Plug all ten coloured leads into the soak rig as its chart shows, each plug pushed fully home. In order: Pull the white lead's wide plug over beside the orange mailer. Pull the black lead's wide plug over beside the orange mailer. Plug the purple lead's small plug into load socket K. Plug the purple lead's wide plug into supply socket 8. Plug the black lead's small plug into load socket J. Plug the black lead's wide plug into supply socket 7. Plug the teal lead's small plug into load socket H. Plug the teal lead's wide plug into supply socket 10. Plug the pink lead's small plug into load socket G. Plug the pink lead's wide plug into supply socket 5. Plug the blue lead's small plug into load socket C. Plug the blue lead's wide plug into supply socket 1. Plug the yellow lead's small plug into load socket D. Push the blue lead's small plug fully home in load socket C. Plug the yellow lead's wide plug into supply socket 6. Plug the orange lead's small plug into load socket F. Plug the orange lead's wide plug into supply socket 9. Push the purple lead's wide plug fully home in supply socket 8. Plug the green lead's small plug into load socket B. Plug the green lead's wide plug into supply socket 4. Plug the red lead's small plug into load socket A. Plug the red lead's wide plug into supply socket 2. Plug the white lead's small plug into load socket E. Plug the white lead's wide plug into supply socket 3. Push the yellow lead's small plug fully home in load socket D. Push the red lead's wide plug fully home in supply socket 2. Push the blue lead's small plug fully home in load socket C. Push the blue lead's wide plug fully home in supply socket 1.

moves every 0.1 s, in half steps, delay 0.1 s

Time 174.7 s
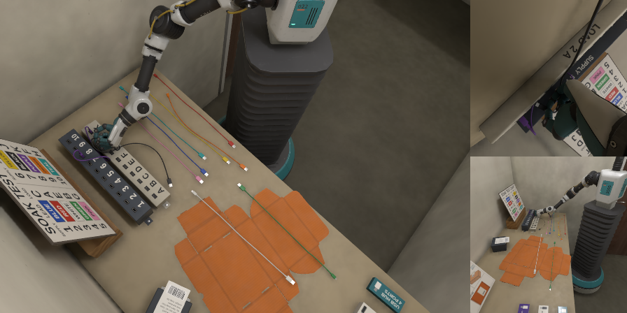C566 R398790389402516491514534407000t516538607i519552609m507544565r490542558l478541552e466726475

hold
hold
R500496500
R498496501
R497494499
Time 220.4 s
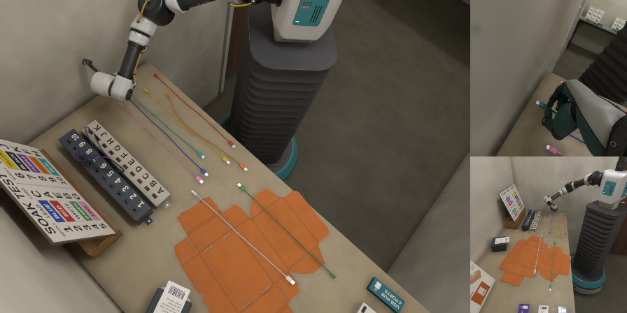C566 R415794455475594521565500576000t518540605i519555607m507544566r490542558l479541553e459709474

hold
Rm500500501r500500501l500500501
hold
Rm500500502
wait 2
R510496475492510505500
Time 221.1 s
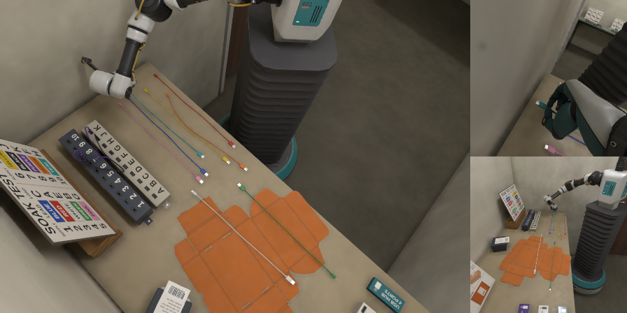C566 R415792455476595521565500576000t518540606i519555607m507544566r490542559l478541554e457705474

R514496448483522511500
R516496428478530514500
R518494424479532511500
R517492423478534509500
R519490422478536507500
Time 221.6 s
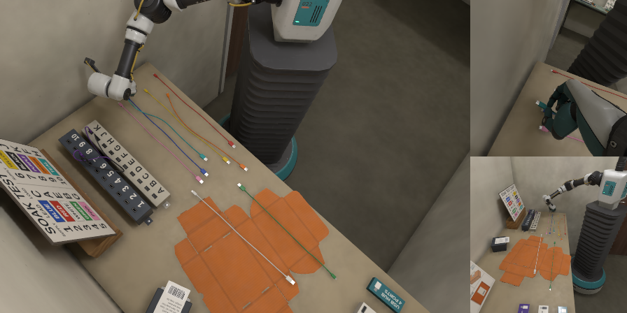C566 R417792444472595515576513564000t518540606i519555607m507544567r490542559l478541554e457705472

R517486423478536507500
R520484423480536506500
R518480424480536506500
R520478423481536503500
R520476423479536501500
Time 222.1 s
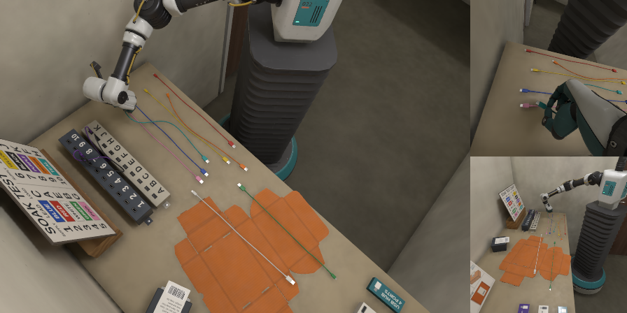C566 R420790425470595508590525536000t518540606i519555607m507544567r490542559l478541554e457705467

R520474423480536498500
R520470423481536496500
R520466423481536496500
R520464423482536495500
R521460425483536492500
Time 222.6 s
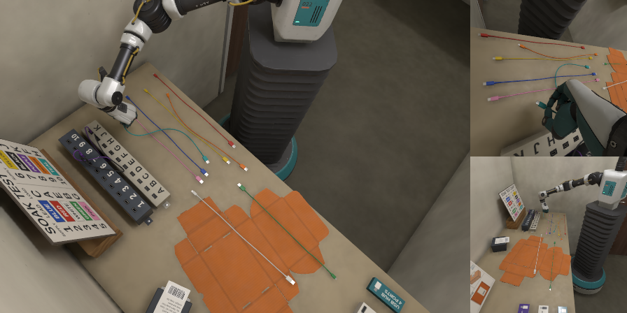C566 R424785407473596502596527504000t518540606i519555607m507544567r490542559l478541554e457705463

R521458425484536489500
R520456428484536489500
R520456435485532491500
R516460447487528491500
R512472466491516494500
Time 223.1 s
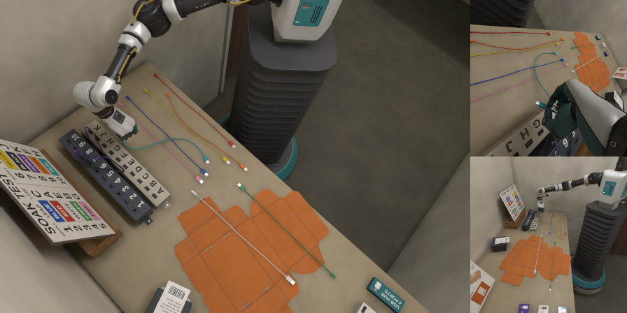C566 R429776390480598497595519473000t518540606i519555607m507544567r490542559l478541554e457704459

R508486486495508496500
R504496500
hold
hold
hold
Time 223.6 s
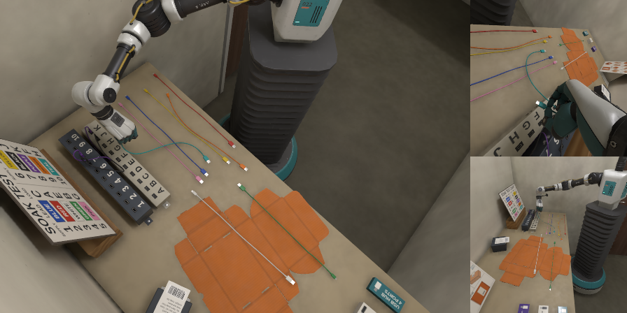C566 R430773385483598494593514466000t518540606i519555607m507544567r490542559l478541554e457703458

hold
R502496503
hold
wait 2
R504496502
R506496501
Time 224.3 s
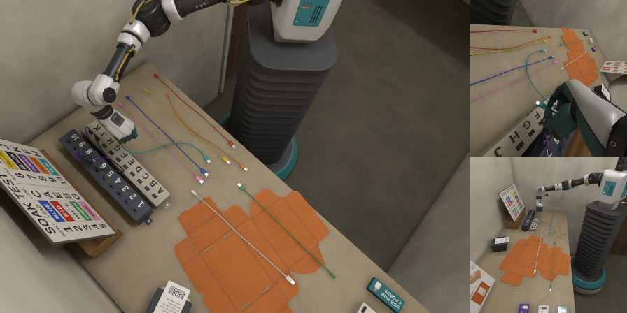C566 R430773385482598494593515466000t518540606i519555607m507544567r490542559l478541554e457703458

R506496498 B500500499
R510496496500498500500 B501500497
R512496492 B501499495
R513496491500498500500 B501499494
R516498487500496500500 B501499493
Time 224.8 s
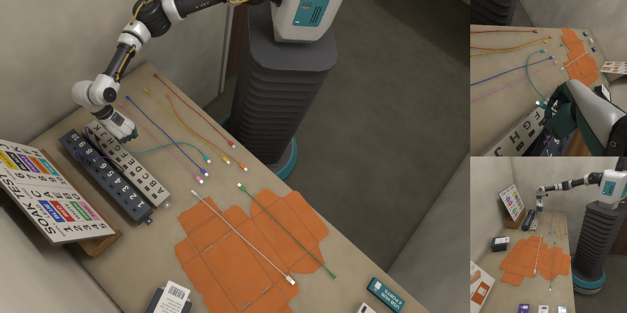C566 R430773385482598494593515466000t518540606i519555607m507544567r490542559l478541554e457704458

R516498487 B502499492
R521496484500496500500 B502499490
R521496481500496500500 B503498489
R524496479500494500500 B503498488
R524496479500494500500 B503498487
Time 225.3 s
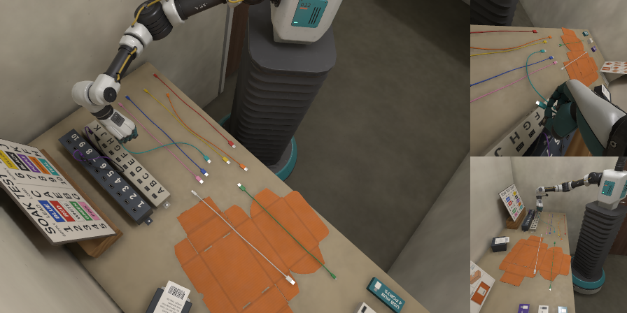C566 R430773385483598494593514466000t518540606i519555607m507544567r490542559l478541554e458707458

R527498476500494500500 B503498485
R530496473500492503500 B503498484
R530496470498492501500 B503498483
R533496470500492500500 B504498482
R534496469500492500500 B505497481
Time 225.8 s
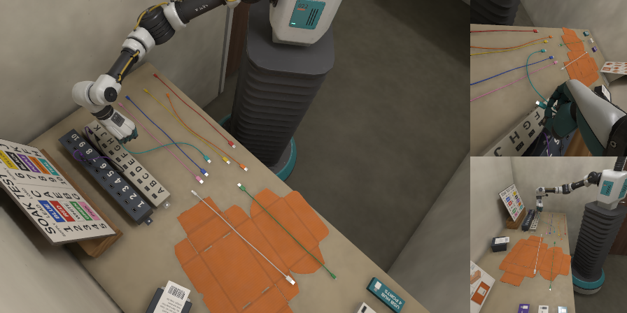C566 R430773385482598494593515466000t518540606i519555607m507544567r490542559l478541554e459713458

R537496466500492500500 B504497481
R536496462500490500500 B504497479
R537496463500490500500 B505497479
R541496462500490500500 B505497478
R542496460501490501500 B505497477
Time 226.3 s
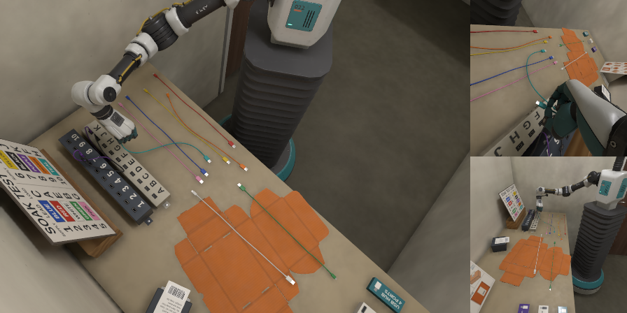C566 R430773385483598494593514466000t518540606i519555607m507544567r490542559l478541554e462718456

R544496459500490500500 B505497476
R545496460500490500500t499502499 B505497476
R543498458500490500500 B505497475
R545496457500488500500 B506496475
R544496456499488501500 B506496475
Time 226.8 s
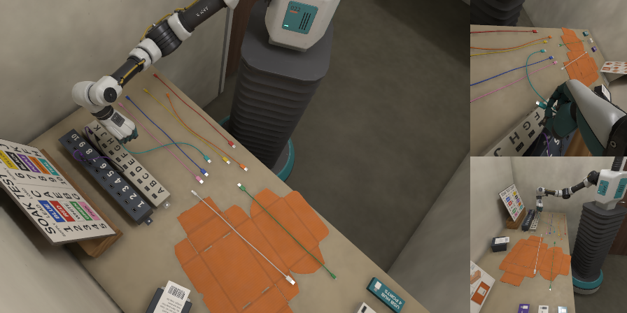C566 R430773385483598494593514466000t518540606i519555607m507544567r490542559l478541554e465723454

R546496455499488501500 B506496474
R547496456500488500500 B505497473
R549496455500488500500 B505496473
R548496454500488500500 B506496474
R547496456500488500500 B506496474
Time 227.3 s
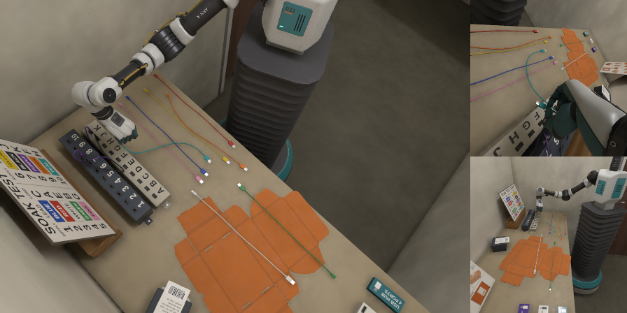C566 R430773385482598494593515466000t517540605i519555607m507544567r490542559l478541554e467726451

R546496455500488500500 B506497474
R548496454500488500500 B506496473
R549496454500488500500 B506496473
R546496456500490500500 B505496474
R546496458500490500500 B505497475
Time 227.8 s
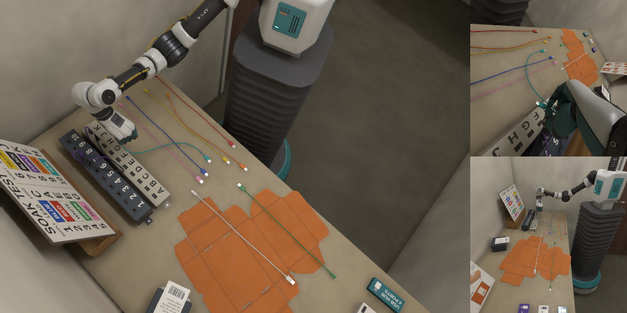C566 R430773385483598494593514467000t517540605i519555607m507544567r490542559l478541554e470728448

R547496458499490502500 B505497475
R546496457499488502500 B505497475
R544496458500488500500 B505496475
R543496459500488500500 B506496476
R541496460500490500500 B505497477
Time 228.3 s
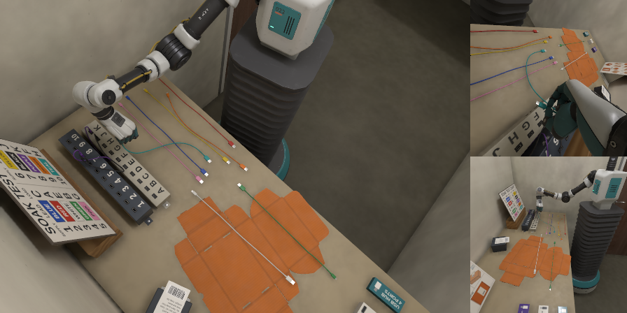C566 R430773385483598494593514466000t517540605i519555607m507544567r490542559l478541554e472729446

R540496460500490500500 B505497477
R540496462502490501500 B505497478
R541496464500490500500 B505497479
R537496466500492500500t501502500 B504497480
R536496467500492500500 B504497480
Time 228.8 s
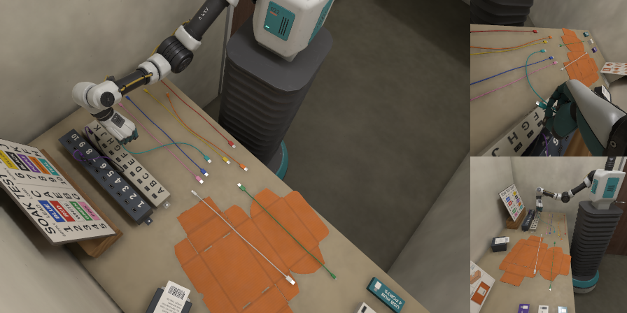C566 R430773385483598494593514467000t517540605i519555607m507544567r490542559l478541554e474729443

R534496469500492500500 B504498482
R531496469500492500500 B504498483
R530496471499492502500 B504498484
R528496474499494502500 B503498485
R527496478500494500500 B503498486
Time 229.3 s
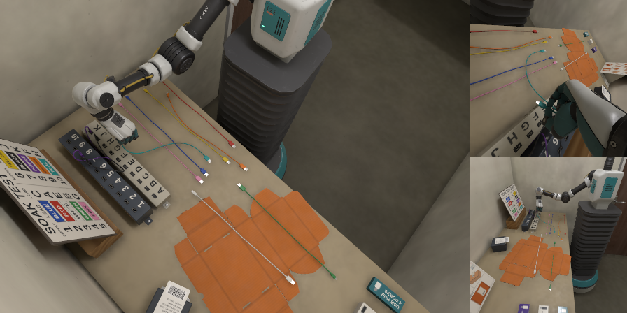C566 R430773384482598494593515467000t518540606i519555607m507544567r490542559l478541554e475728441

R526496479500494500500 B503498487
R521496480500494500500 B503498488
R521498481 B502499489
R518496482500496500500 B502499491
R517496486 B501499492
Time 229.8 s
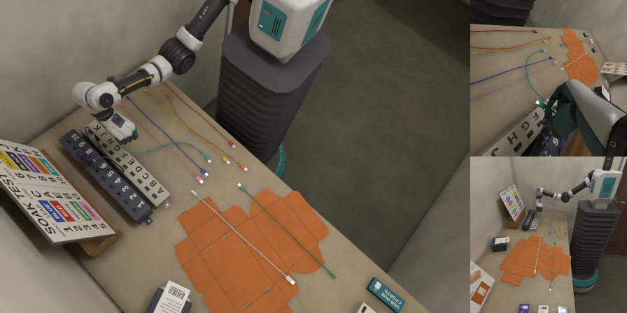C566 R430773384483598494593514467000t518540606i519555607m507544567r490542559l478541554e476728440

R514496487500496500500 B501499493
R511496491 B501499495
R510496494 B501499496
R507496496
hold
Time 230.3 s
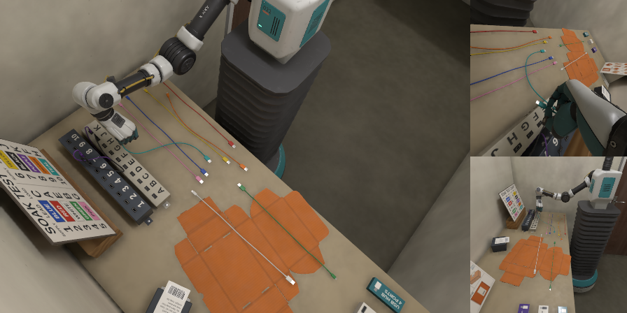C566 R430773384483598494593514467000t518540606i519555607m507544567r490542559l478541554e476727440

hold
hold
R490514499488504507500
R475530500474506514500
R466538503466508518500t500502499i500497499
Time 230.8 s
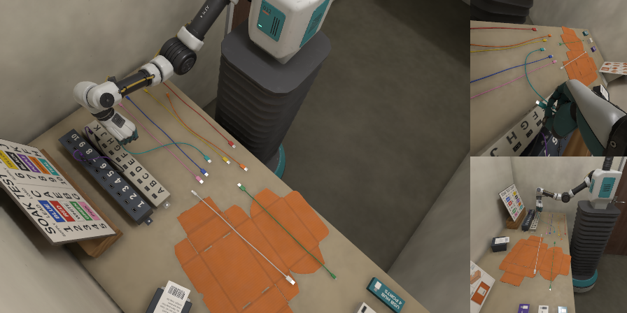C566 R429775384480598490592515465000t518540606i519555607m507544567r490542559l478541554e477728441

R465532505463508521500t500503498m500500499
R467524508463508521500t500504498i501496498r500500499l501500499
R469520508463508523500t500503498
R468512510465508524500i500497499m500500499
R470506512466508526500t500502499
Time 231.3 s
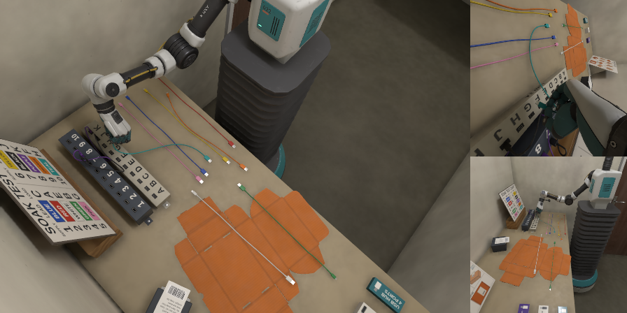C566 R420782384464587465587518454000t518540606i519555608m507544566r490542558l479541553e478737454

R471500515466506526500t500503498
R471496515466506526500t500503499m500500501l500500501
R471492515466506526500i501497498
R469492508468506527500m499500500
R467508493478504519500t501504498i501496498l500500499
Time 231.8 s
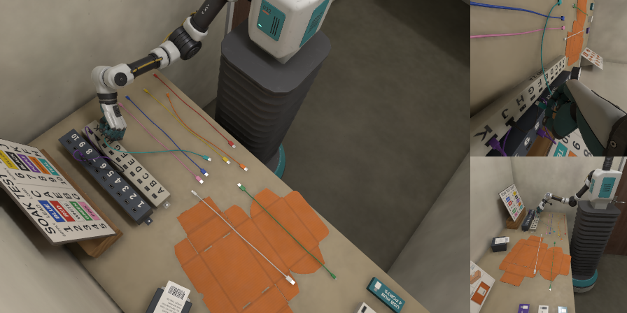C566 R412781387446565447580522444000t518540606i519555608m507544566r490542558l479541553e480744470

R465526476489502511500t500503498i500497498m500500499
R474538472l501500500
R486540482m500500501l500500501
R498526493i501496498m500500501
Ri500497499
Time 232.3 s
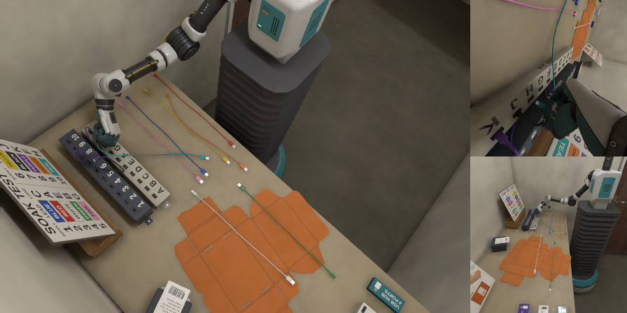C566 R405788383441557443578523441000t518540606i519555608m506544565r490542558l479541553e479743468

Rr500500501
Rm500500501
R504498501
hold
hold
hold
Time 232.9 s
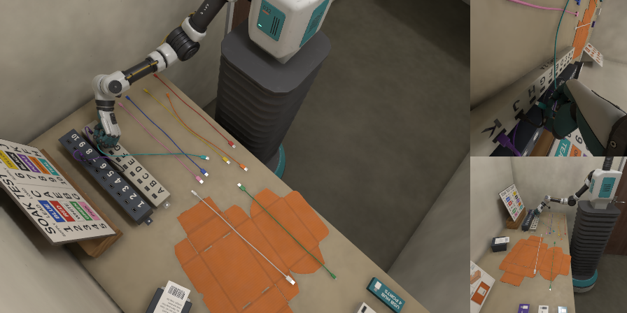C566 R405789383441557444578523441000t517540606i519554608m506544567r490542559l478541554e479742467

hold
R501496502
hold
hold
R502496501
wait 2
R504500501497510503500
R505502504494520507500
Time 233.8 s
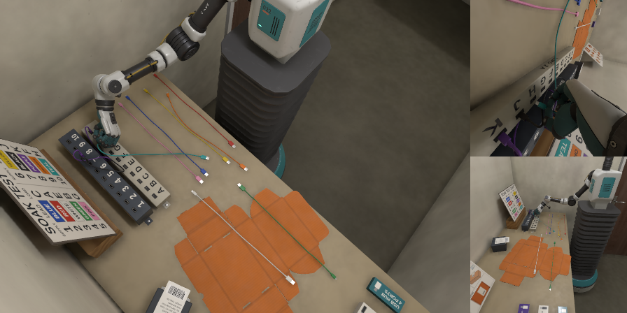C566 R405789383441557444578523441000t517540606i519554608m506544567r490542559l478541554e478742467

R507504504494526509500
R505502504494526509500
R504502499494518507500
R503504497i501497498
R502502494
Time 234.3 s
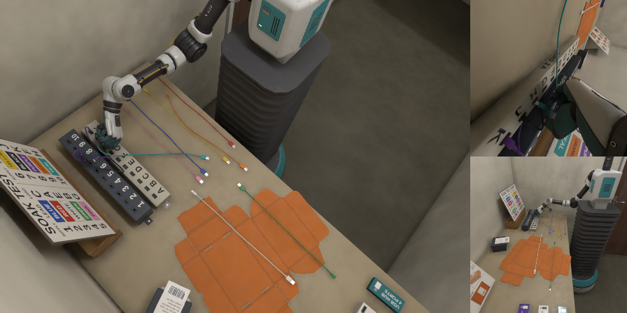C566 R405790384429552452566524428000t517540606i519554608m506544567r490542559l478541554e486747470

R502502494
R502500492
R504500495499500498500
R504498495
hold
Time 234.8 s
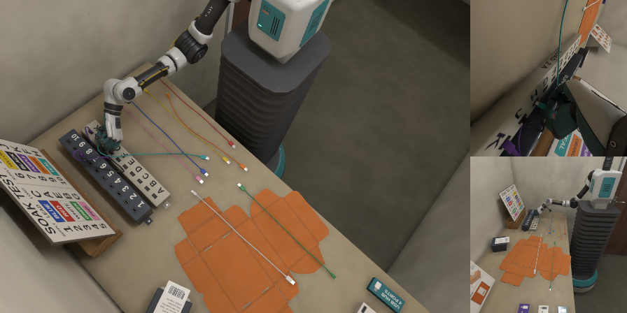C566 R405791382428551452565523428000t517540606i519554608m506544567r490542559l478541554e486747468

hold
hold
R507496504492498508500
R511496505484496514500
R511496507482496514500
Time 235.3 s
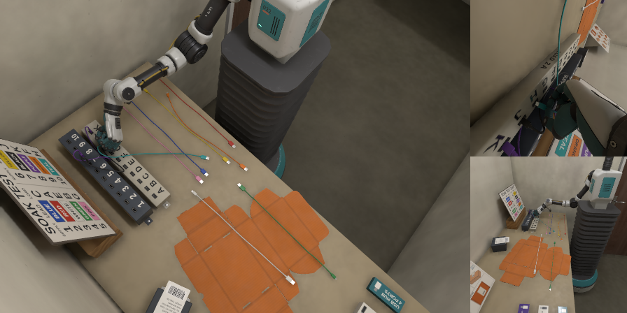C566 R405791382429550451565522427000t517540606i519555608m506544567r490542559l478541554e486747469

R507496506486496507500
R504498507488492499500t501503499m500500499
R502500507490488491500
R500502506489492489500
R500502508487498486500t501504498i500496498r500500499
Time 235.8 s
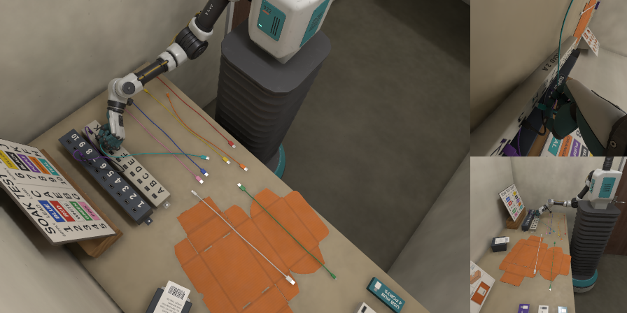C566 R407790383430541442568516429000t517540606i519555608m506544566r490542559l478541554e485747474

R503504511482494489500m500500499l501500499
R504504516481490495500t501505498i501495497m500501498r500501498l500501498
R503502513484490500500t502506497i501494496
Ri502493496m500501498r499501498
Rl500500499
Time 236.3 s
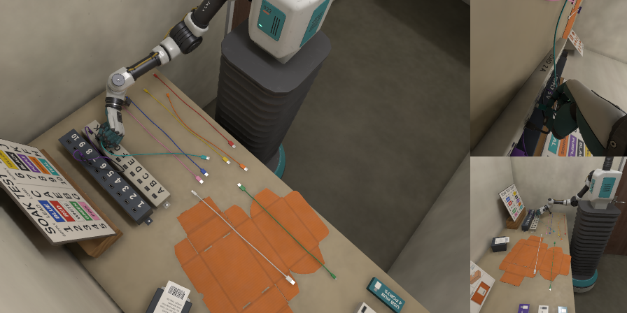C566 R407791385436537433573502431000t517541606i519555609m506545564r490543557l478542552e480745478

hold
hold
hold
R501502498510504501500
R502498494518508503500
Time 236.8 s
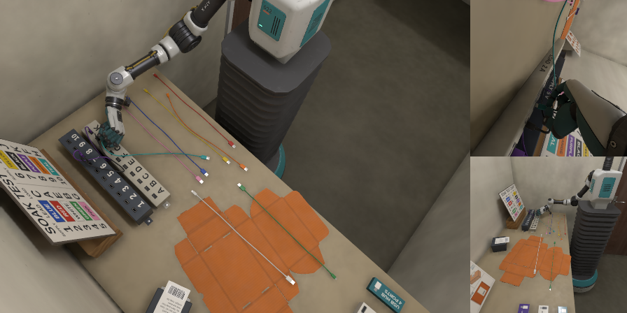C566 R407790385436536432573501432000t518541606i520555609m506545563r489543556l478542551e480745479

R503496490521510506500
R503494488520508510500
R503494490514506508500t500504498i500493496
R504494495507502504500t500502499i499495497
R502496499500498500500i499496497m500499501r500500501l501500501
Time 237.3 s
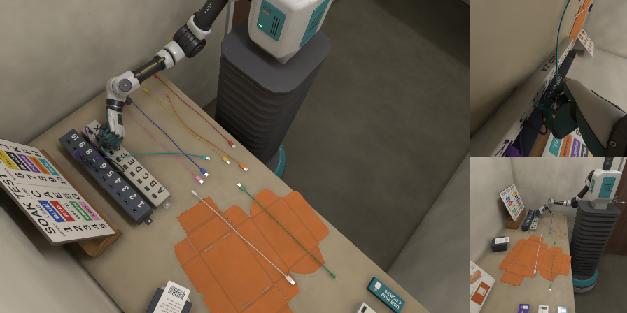C566 R407790384431542441569514429000t518541606i520555609m506545563r489543556l478542551e484747475

R501498502494496498500m500499502r500499502l501499502
R500500506488496492500m500499503
R499500510482494489500r500499502
R500502515478494488500i501496498
R500504515478494490500t501504498
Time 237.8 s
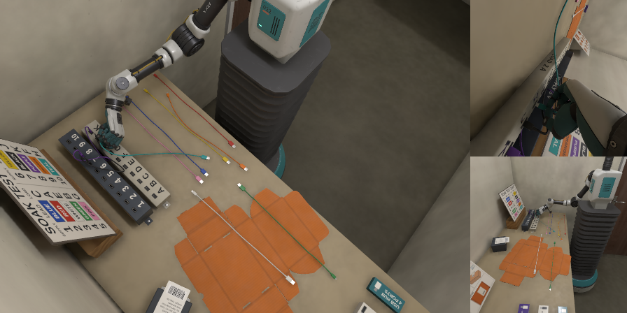C566 R406790384434541437571507430000t517540606i519555608m507544566r490542558l478541553e482746477

R501504511485496494500i501495497m500500499r500501499
Rt501505498i501494497m500501498r500501498l500501499
Rt501506497i501494496l500501498
R502504501500500500500i501493496m500501498r500501498
hold
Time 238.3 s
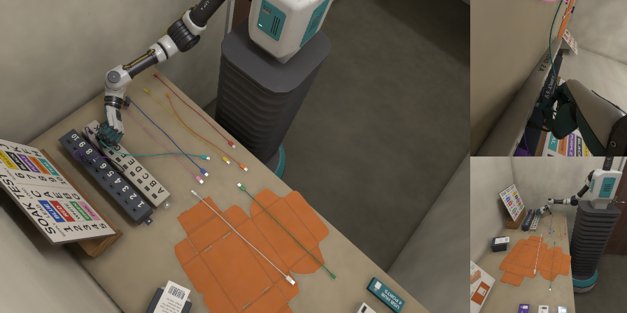C566 R406790386438537431573497432000t517540606i519555608m507545564r490542557l478541552e478744479

hold
Rr500500499
R501500502
R502496501
R502492501
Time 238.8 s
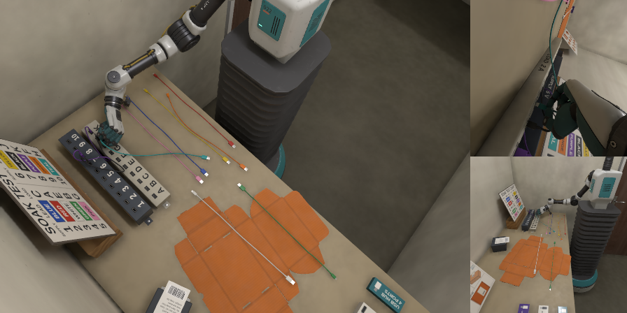C566 R406790386437537431573496432000t517540606i519555608m507545563r490543556l478542551e478744479

R504490501
R504490499506502502500t501504498i501495497
R503492497517506505500t501503498i501497498m500500501r500500501
R503492490528508505500m500499502r500499502l501499501
R501492490531510506500m500499503l501499502
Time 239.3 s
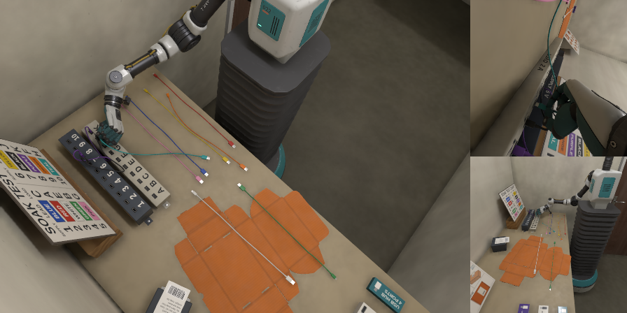C566 R406790386436539434572500431000t517540607i519555608m507545563r490543556l478542551e480745479

R501492488533512507500r500499502
R499494489533512509500t500503498
R500494492527510507500
R499494496515506504500t500504498i500496498
Rt500503498i500497498
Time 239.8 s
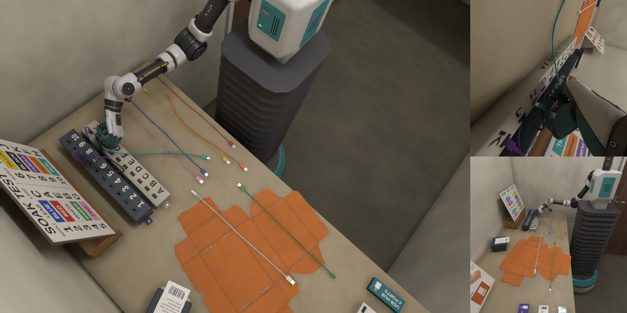C566 R406789384429550450566522428000t517540606i519555608m507544566r490542559l479540553e486747471

R502496501502502501500i500497499
Rl500500501
Rm500500501
hold
hold
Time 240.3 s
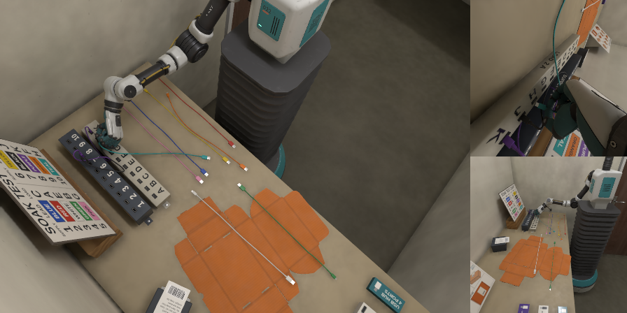C566 R405789384428551453565524428000t517540606i519554608m507544566r490542559l478540554e487747470

hold
R502498499505510497500
R503500497512522495500
R504502495514530493500
R504502495516530494500
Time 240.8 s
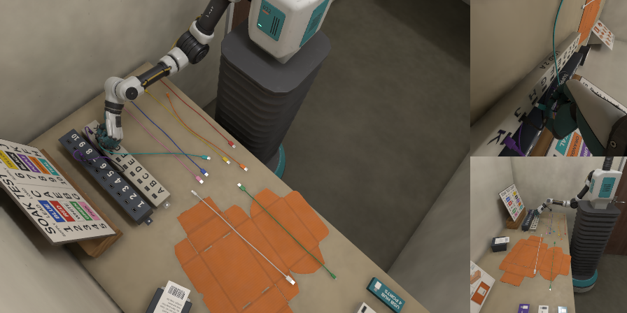C566 R405790384427554458561525425000t517540606i519555608m507544567r490542559l478540554e488748468

R503502497511522497500
R502500494t500504498
R502500494
R500500494
R502500494498500499500
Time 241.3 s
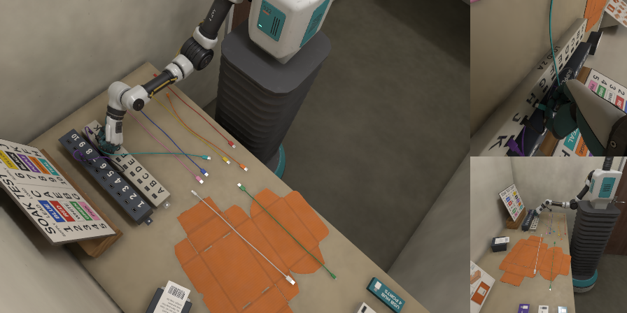C566 R405791383423558474550529419000t517540606i519555608m507544567r490542559l478540554e491748462

R504500495
R505498497499500498500
hold
hold
hold
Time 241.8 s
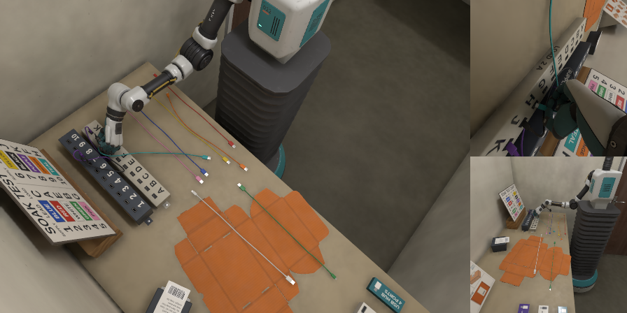C566 R405792382424559473551528418000t516540606i519555609m507544567r490542559l478540554e491747461

R505496504490496508500
R509496506482494514500
R510498509480494513500
R509498506483496508500t501504498i501496497m500500499
R505498505487494501500t501505498i501495497m500500498r500501499l501501499
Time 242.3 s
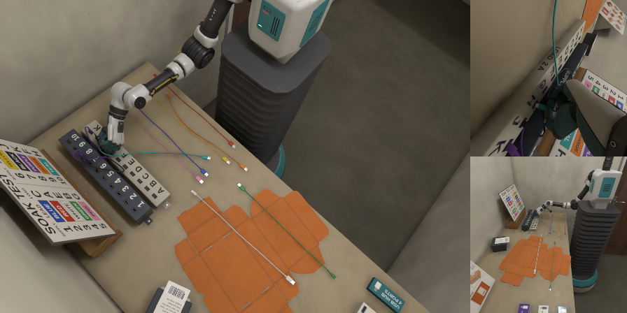C566 R406791383421552466551524418000t516540606i519555609m507544567r490542559l478540554e493749466

R503500505488490492500t501505497r500501498l500501498
R500500508487492488500t501506497i501494496m500501498
R500502508483496487500m500501498r500501498l500500498
R503506513477494492500i502493496l500500499
R504506516474490495500
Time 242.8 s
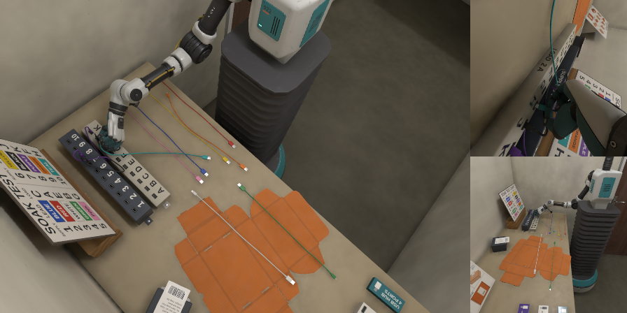C566 R406791384426551457556512418000t516540606i519555608m507545564r490543557l478541552e490749471

R505506514482490499500m500500499
hold
R501508504
hold
hold
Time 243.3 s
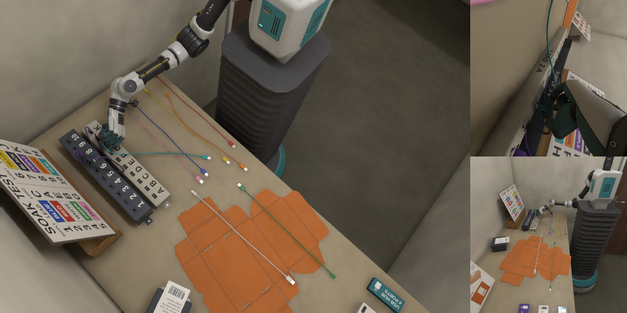C566 R407791385429546447560501420000t517541606i520555608m507545563r490543556l478541551e487748477

R498506506
R498504508
R498504508
R498506508t502506497i500493496
hold
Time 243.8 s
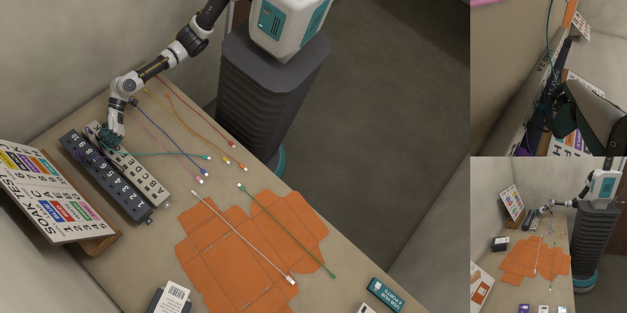C566 R406791386429546447560501420000t517540606i520555608m507545563r490543556l478541551e486748477

hold
hold
hold
R501510502t502510494i502490494
R501516504t502512493i502489493
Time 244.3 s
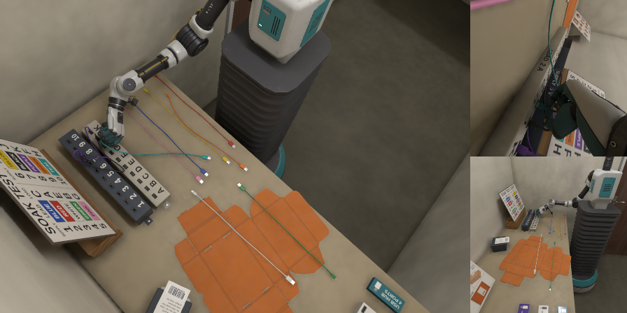C566 R406791386429546447560501420000t517540606i519555608m507545563r490543556l478541551e486748478

R501522504
R500524506i502488493
R499532510
R499534512
R498528508
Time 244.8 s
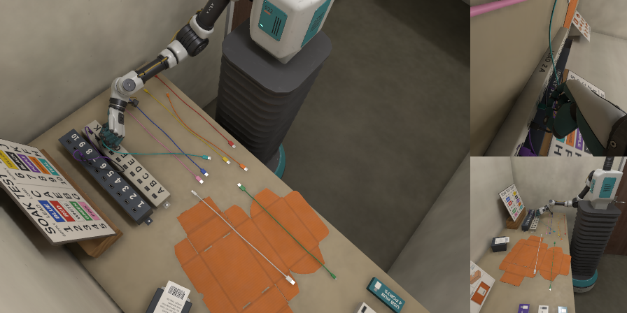C566 R406792387429545447560500420000t516541606i519556608m507545563r490543556l478541551e486748478

R500530508
hold
hold
hold
hold
